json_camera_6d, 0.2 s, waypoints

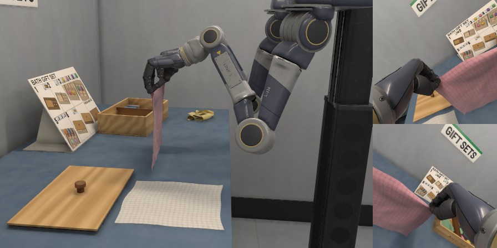R -87 -163 1388, -40 89 22, -91 -41 -2, 0, tips 14 38 123, 21 47 125, 4 46 125, -13 47 121, -27 49 109. L -106 -108 1180, -39 86 32, 91 40 2, 0, tips 14 -43 122, 22 -47 125, 3 -45 125, -13 -47 122, -28 -49 109. Base. Camera 475, 2 -97 -26
{"right": {"position": [-0.087, -0.163, 1.388], "rotation": [-0.069, 0.210, -0.975, -0.913, -0.408, -0.023], "gripper": 0.000, "thumb": [0.014, 0.038, 0.123], "index": [0.021, 0.047, 0.125], "middle": [0.004, 0.046, 0.125], "ring": [-0.013, 0.047, 0.121], "little": [-0.027, 0.049, 0.109]}, "left": {"position": [-0.106, -0.108, 1.180], "rotation": [0.108, -0.298, 0.948, 0.914, 0.405, 0.024], "gripper": 0.000, "thumb": [0.014, -0.043, 0.122], "index": [0.022, -0.047, 0.125], "middle": [0.003, -0.045, 0.125], "ring": [-0.013, -0.047, 0.122], "little": [-0.028, -0.049, 0.109]}, "base": [0.000, 0.000, 0.000]}

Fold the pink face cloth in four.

{"right": {"position": [-0.082, -0.147, 1.393], "rotation": [-0.068, 0.207, -0.976, -0.902, -0.430, -0.029], "gripper": 0.000, "thumb": [0.020, 0.070, 0.107], "index": [0.019, 0.029, 0.115], "middle": [0.005, 0.038, 0.119], "ring": [-0.013, 0.048, 0.121], "little": [-0.027, 0.049, 0.109]}, "left": {"position": [-0.102, -0.092, 1.183], "rotation": [0.108, -0.295, 0.949, 0.901, 0.433, 0.032], "gripper": 0.000, "thumb": [0.019, -0.068, 0.108], "index": [0.018, -0.029, 0.115], "middle": [0.005, -0.038, 0.120], "ring": [-0.013, -0.047, 0.122], "little": [-0.028, -0.049, 0.109]}, "base": [0.000, 0.001, 0.000]}
